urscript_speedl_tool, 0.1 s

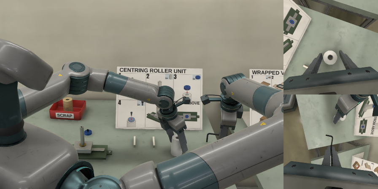R 320 626 975, 8 93 37, 19 -37 91, 4. L 179 759 1101, 30 94 18, 53 0 -85, 74. Base. Camera 1625, 1 43 90, 100 -3 0

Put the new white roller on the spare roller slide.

speedl(in_tool([0.000, 0.000, 0.000, 0.00, 0.00, 0.00]), a=5) # right
rq_move(255) # right
speedl(in_tool([0.005, 0.000, 0.011, 0.00, 0.00, 0.00]), a=5) # left
rq_move(108) # left
set_base([0.000, 0.000, 0.00])
